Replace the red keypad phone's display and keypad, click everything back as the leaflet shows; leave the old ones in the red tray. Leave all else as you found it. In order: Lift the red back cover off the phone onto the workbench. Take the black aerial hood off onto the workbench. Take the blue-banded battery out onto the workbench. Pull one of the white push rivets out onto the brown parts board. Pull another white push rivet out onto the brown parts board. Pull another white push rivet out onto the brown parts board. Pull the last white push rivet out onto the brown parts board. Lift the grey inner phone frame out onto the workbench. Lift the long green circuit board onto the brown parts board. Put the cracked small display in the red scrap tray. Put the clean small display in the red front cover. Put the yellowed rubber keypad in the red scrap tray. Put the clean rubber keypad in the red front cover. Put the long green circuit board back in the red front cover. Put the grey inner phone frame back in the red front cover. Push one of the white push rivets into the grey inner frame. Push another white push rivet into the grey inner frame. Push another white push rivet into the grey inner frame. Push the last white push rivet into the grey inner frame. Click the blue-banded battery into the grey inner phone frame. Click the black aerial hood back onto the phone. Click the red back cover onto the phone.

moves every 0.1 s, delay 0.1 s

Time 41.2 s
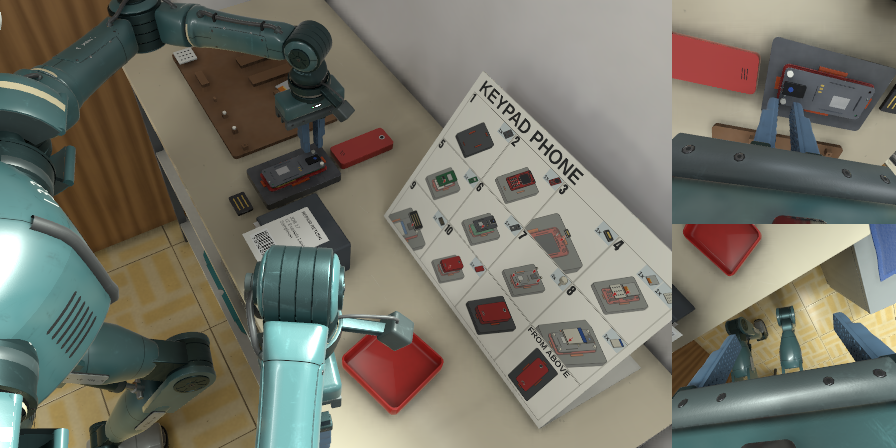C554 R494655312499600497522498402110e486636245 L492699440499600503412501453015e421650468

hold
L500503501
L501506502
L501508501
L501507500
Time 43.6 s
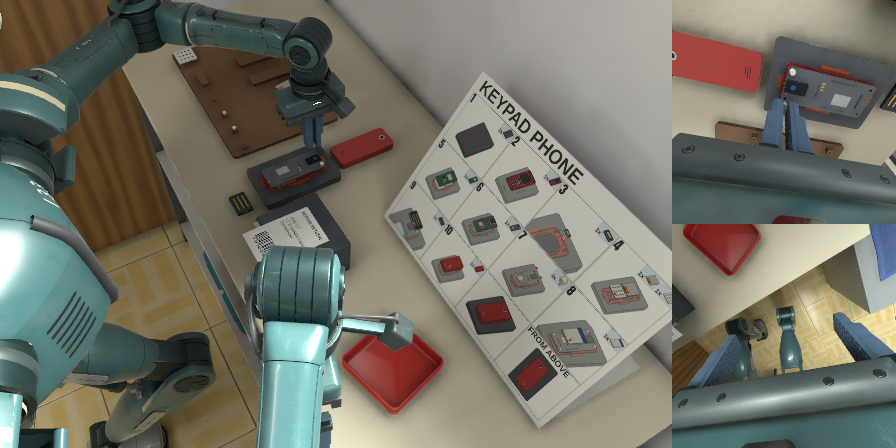C554 R494655312499600497522498402110e486636245 L493698441499600503412501453006e421650468

hold
L496494501
L489489502
L474490505
L461496508
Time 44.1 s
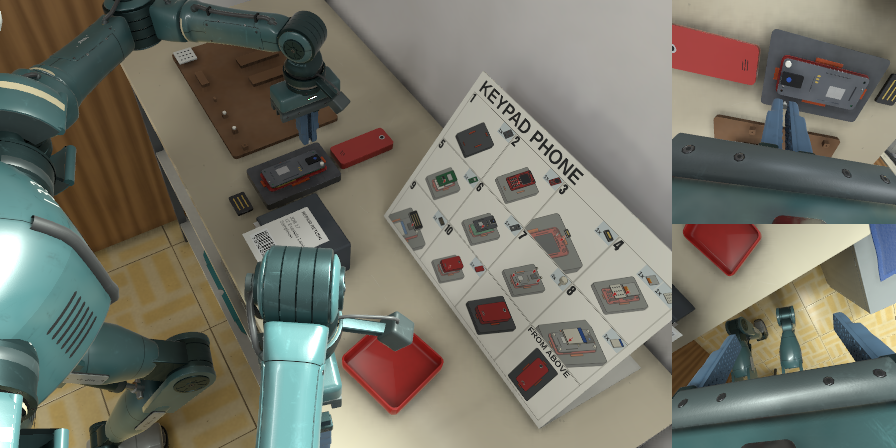C554 R494655312499600497522498402110e486636245 L487695442499600503412501453006e416649469

L453499510
L451500510499501501500
L455504510
L461509510
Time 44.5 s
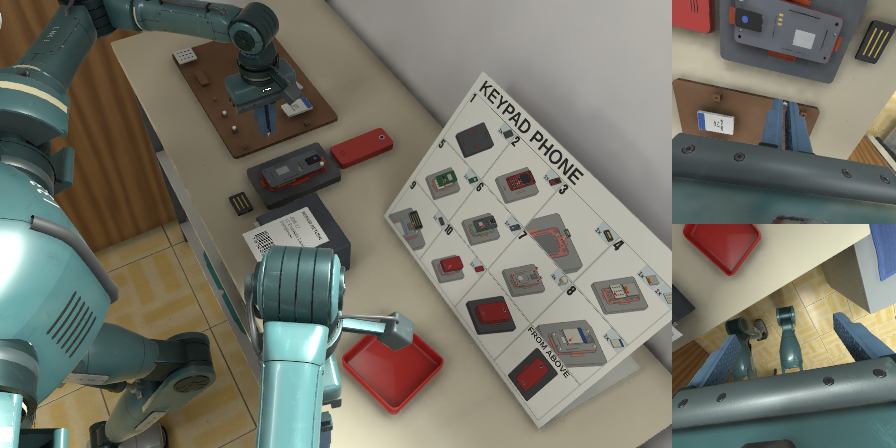C554 R494654312499600497522498402110e486636245 L465696446499600503411501454006e396646473

L475514506
L488515503
L497510501
L499504500
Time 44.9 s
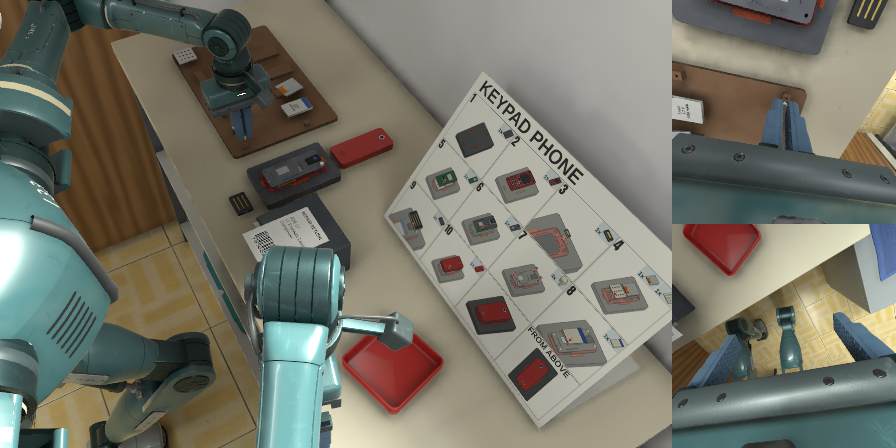C554 R494655312499600497522498402110e486636245 L460700448499600503411500454006e388644472

hold
hold
L499502500
L498505500501500500500
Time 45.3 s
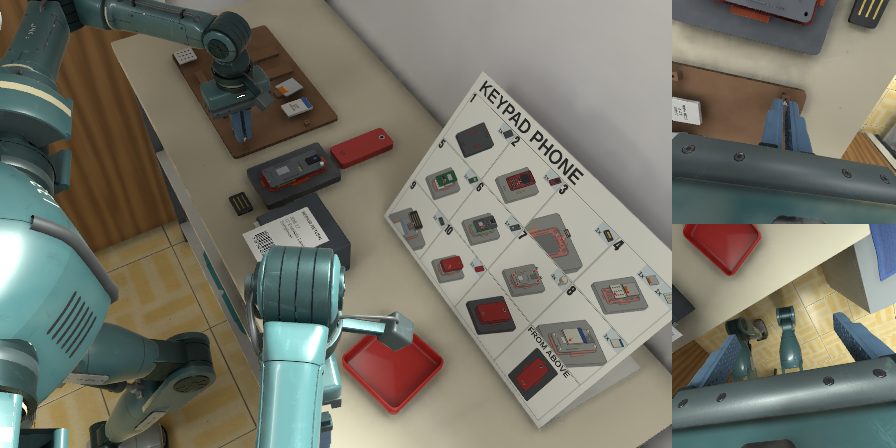C554 R494655312499600497522498402110e486636245 L460701448499600503411500454006e388644472

L499507501
L500507501
L500505501
L500504500
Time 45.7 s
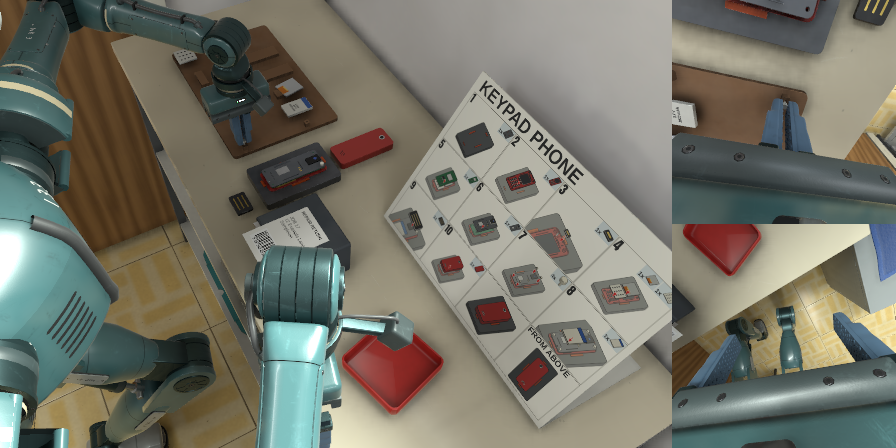C554 R494654312499600497522498402110e486636245 L460703448499600504411501454006e388644472

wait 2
L500502500
L500500500
hold
L501500499
L501502499
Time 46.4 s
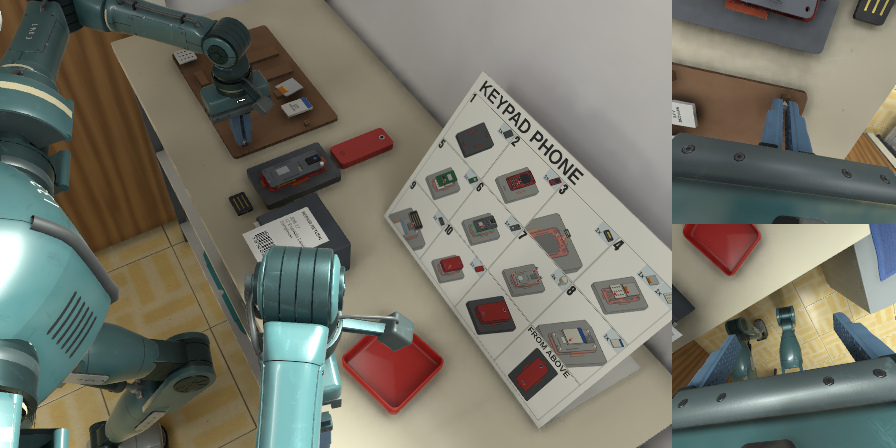C554 R494655312499600497522498402110e486636245 L460703448499600503411501454006e388644472

L500504499
hold
hold
hold
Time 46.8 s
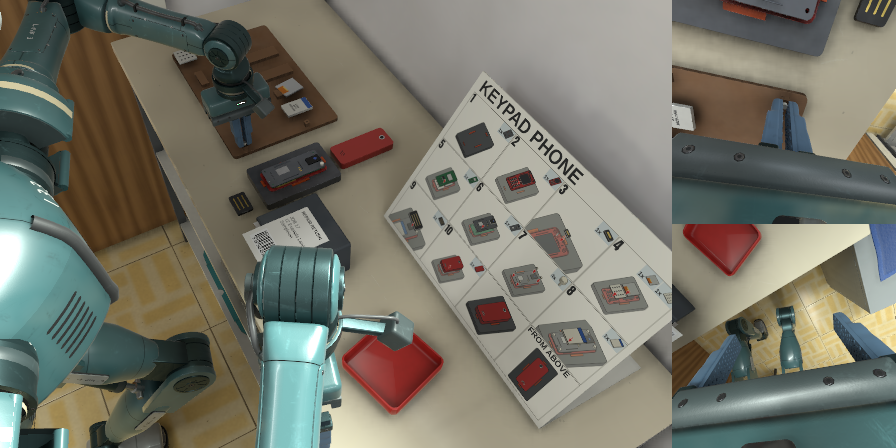C554 R494655312499600497522498402110e486636245 L460704447499600503411501454006e388645472

L500500500
hold
L500502500
L500503500500500500514
L500502500500500500512
hold
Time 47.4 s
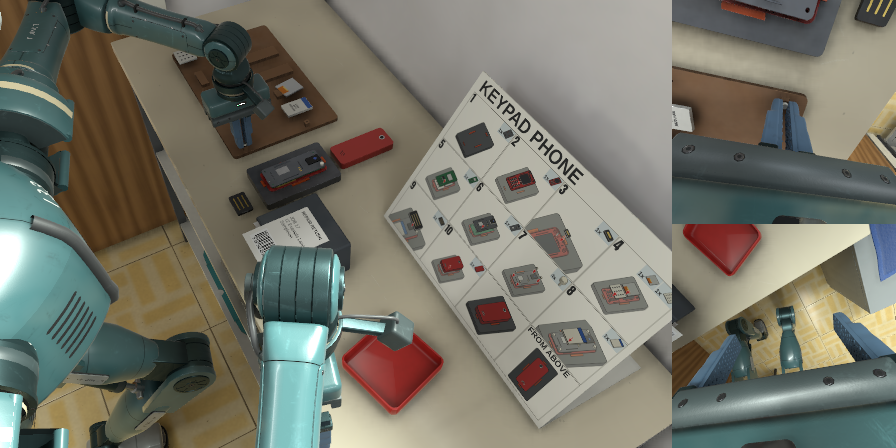C554 R494655312499600497522498402110e486636245 L460705447499600503411500454018e388645472

hold
L500498500
L500489500
L503479499
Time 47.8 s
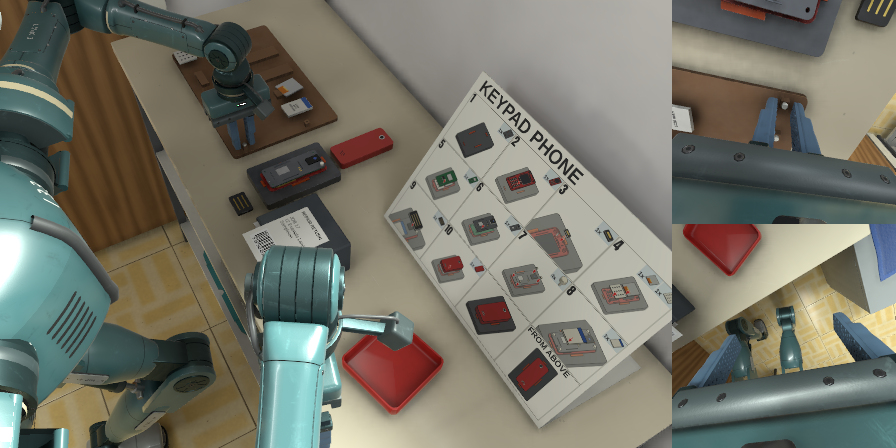C554 R494655312499600497522498402110e486636245 L460703447499600503411501454018e388644472

L512476495
L523479490500500500503
L536488484e541504500
L546495480500500500495e552505496
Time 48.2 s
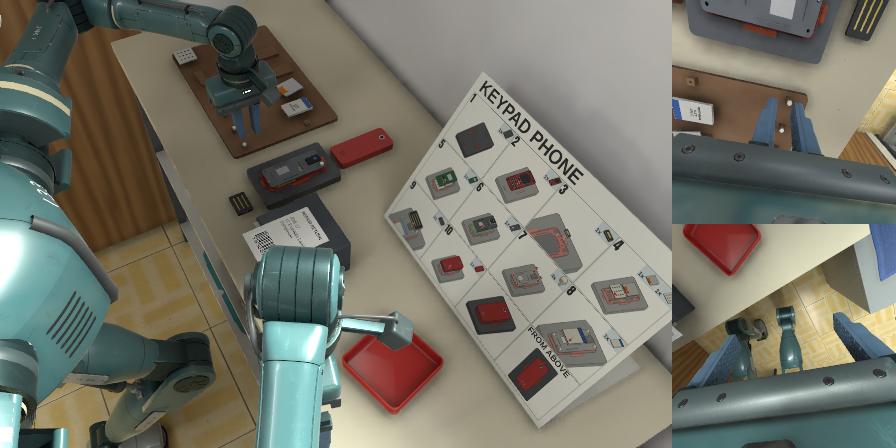C554 R494654312499600497522497402110e486636245 L469695443499600503411501454021e399646473

L551498479e557507491
L551499479e554510487
L547501481e547507485
L539505483
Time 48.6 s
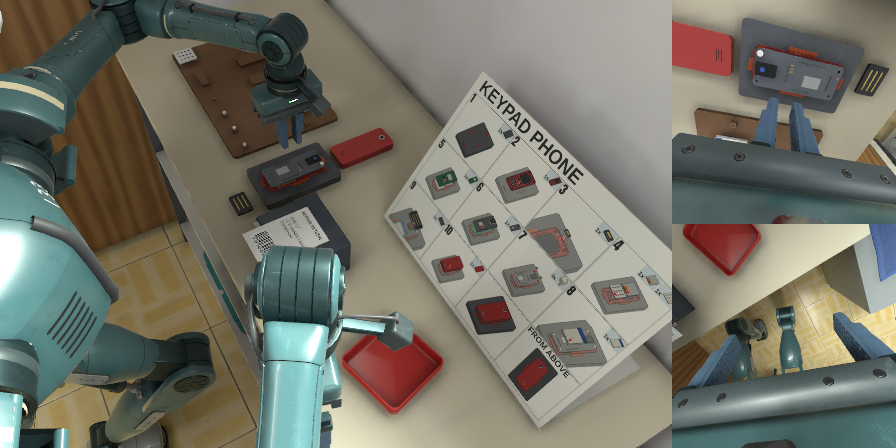C554 R494654312499600497522498402110e486636245 L490694435498600503411500454016e422649467

L525511488
L513515494
L504511498
L501504500
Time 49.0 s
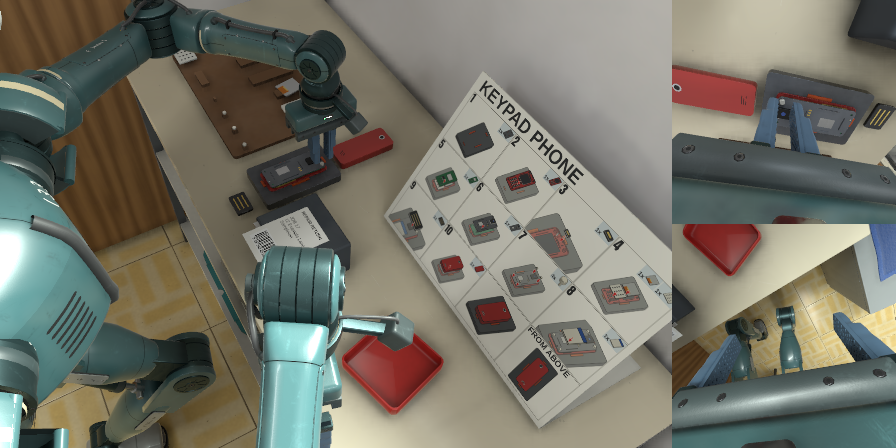C554 R494655312499600497522498402110e486636245 L498699431499600503411500454016e429651464

hold
hold
hold
L499503500
L499507499499499500500
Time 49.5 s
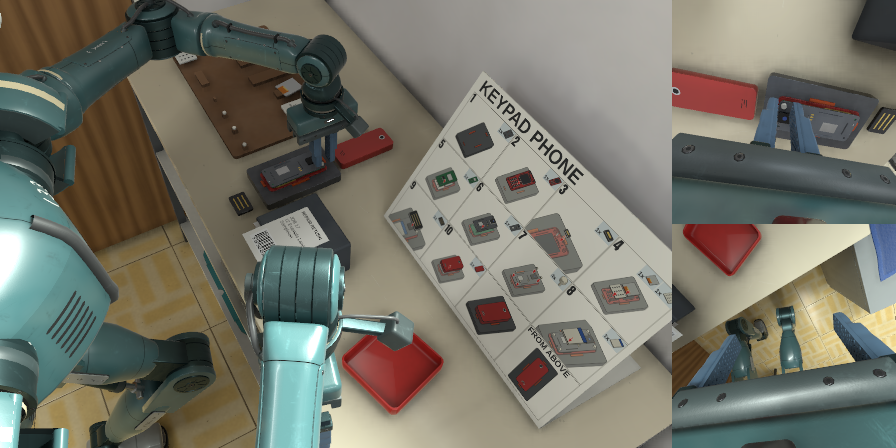C554 R494655312499600497522498402110e486636245 L497700431499600503411501454016e428651464

L499508500
L500507500
L500505500
L500504500
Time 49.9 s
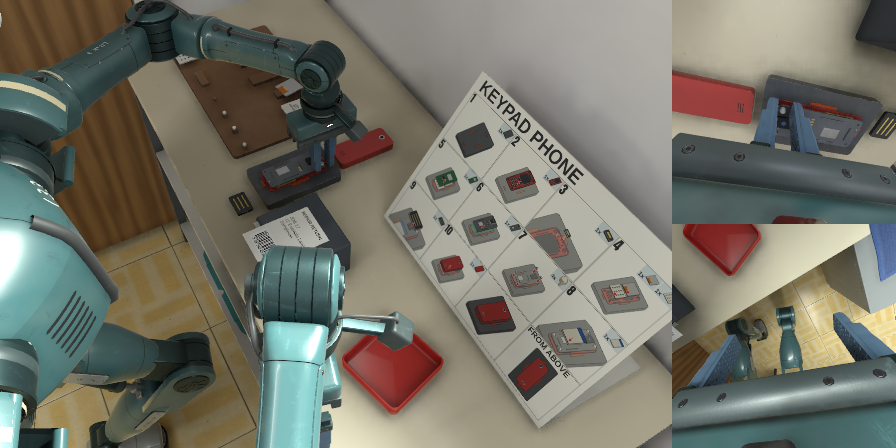C554 R494655312499600497522498402110e486636245 L497702431499600503412500453016e428652464

hold
hold
L500501500500500500485
hold
hold
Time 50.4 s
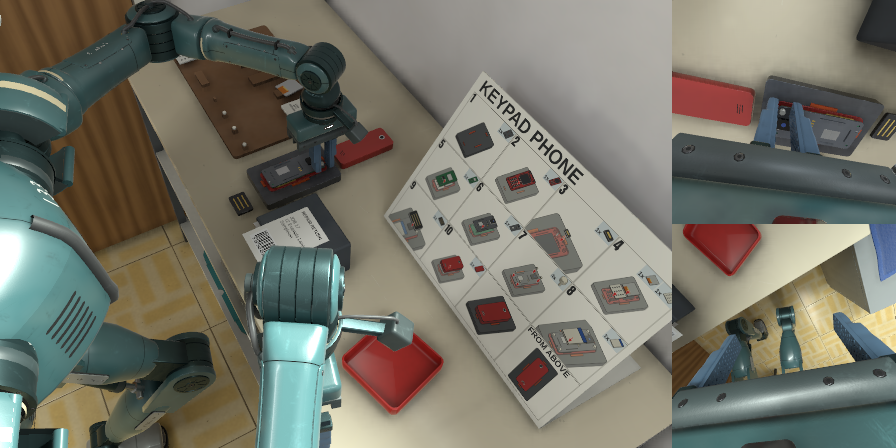C554 R494655312499600497522498402110e486636245 L498703431499600503412501453007e428653464

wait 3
L500500500
L500498500
L500495500
L500493500
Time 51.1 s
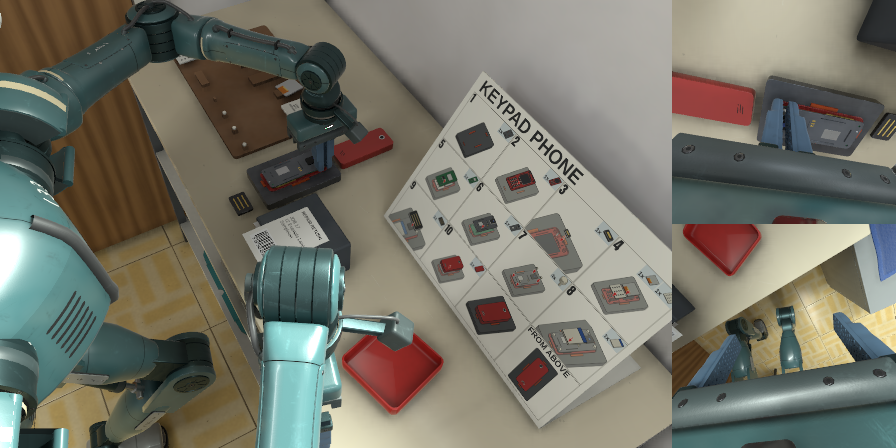C554 R494655312499600497522498402110e486636245 L497702431499600503412500453006e428652464

L500494500
L499496499
hold
hold
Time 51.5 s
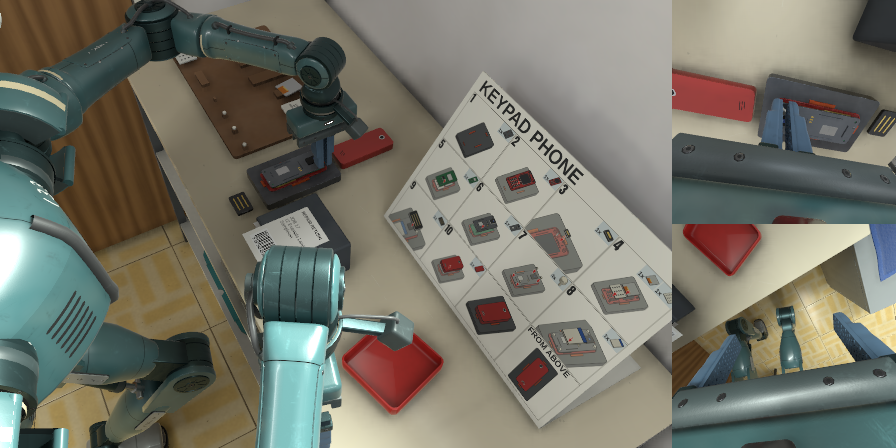C554 R494654312499600497522498402110e486636245 L497700431499600503412500453006e428652464

hold
L500492502
L499484506
L495485519
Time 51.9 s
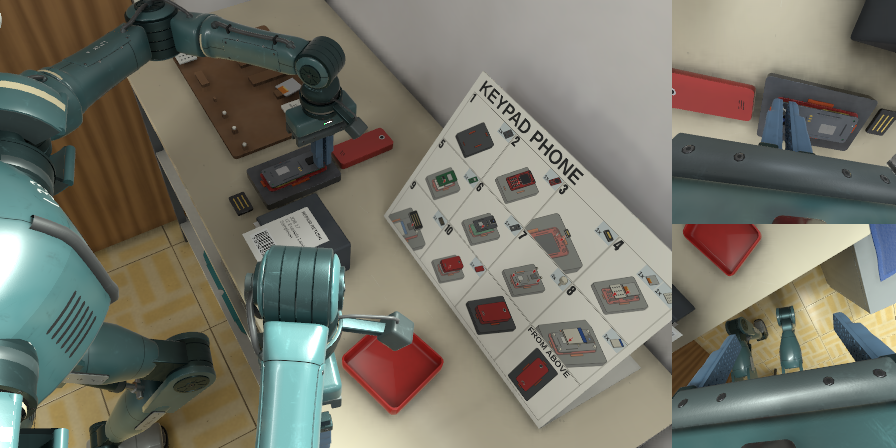C554 R494655312499600497522498402110e486636245 L497697432499600503412501453006e428651465

L491492533
L489497545
L487501550
L487505549501500500500
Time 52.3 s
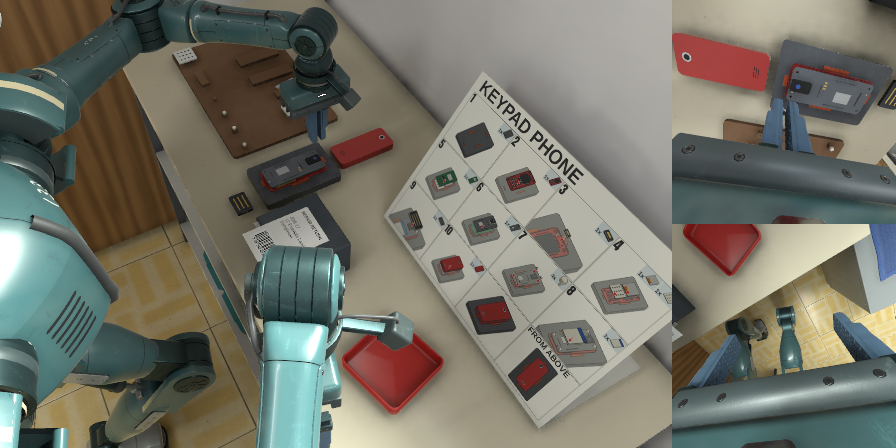C554 R494655312499600497522498402110e486636245 L493695449499600502412500453006e419649468

L489509542
L494513526
L498516511e497500501
L500511503
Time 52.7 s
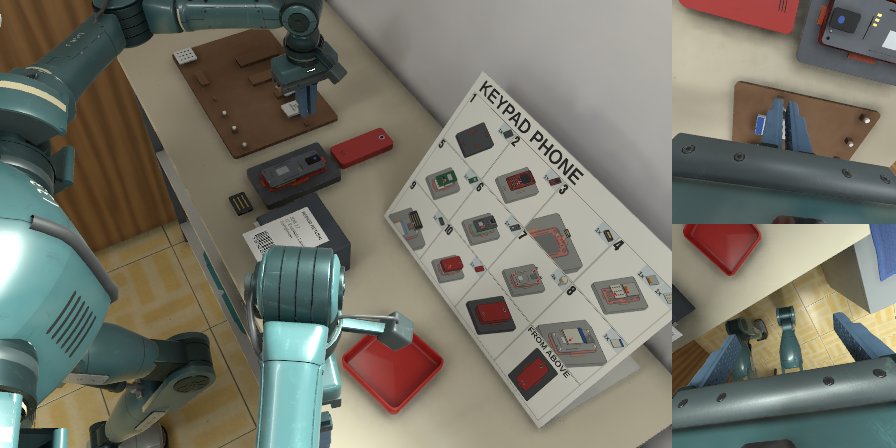C554 R494654312499600497522498402110e486636245 L489700461499600503412500453006e414649470

hold
hold
L500503500
L501505500
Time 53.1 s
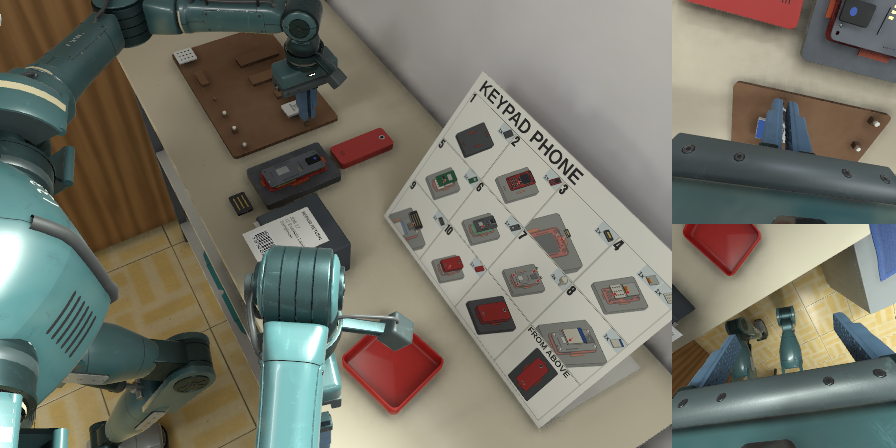C554 R494655312499600497522498402110e486636245 L490701462499600503412501453006e414649470

L501505500
L500505500
L500505500
L500503500
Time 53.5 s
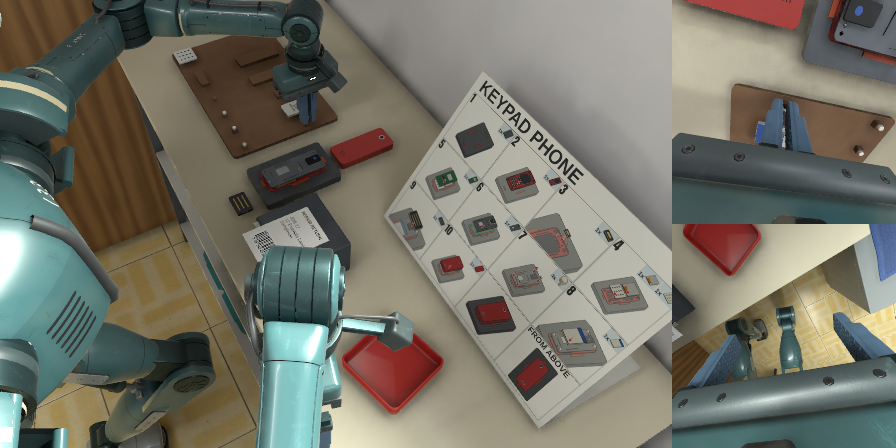C554 R494654312499600497522498402110e486636245 L490703462499600503412501453006e414650470

L500502500
hold
hold
L500502500
L500504500
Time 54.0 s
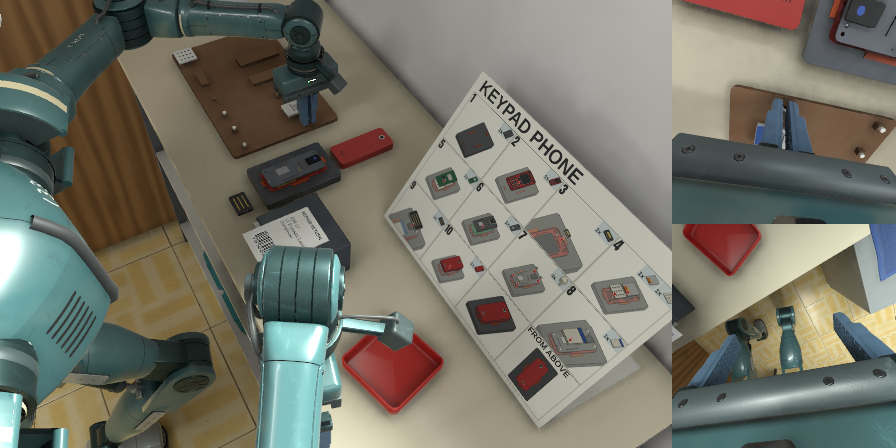C554 R494655312499600497522498402110e486636245 L490704462499600503412501453006e414650470

hold
hold
hold
L500501501
L500502501500500500515
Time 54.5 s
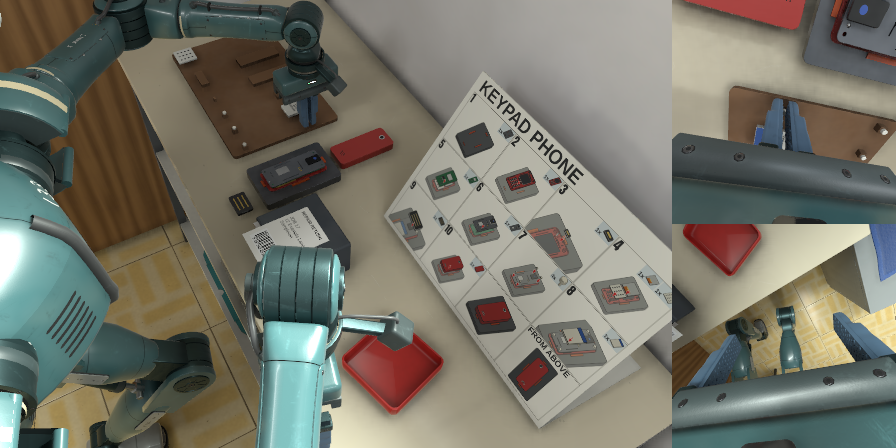C554 R494655312499600497522498402110e486636245 L490705462499600503412501453006e414650470

L500502500500500500512
hold
hold
L500498500
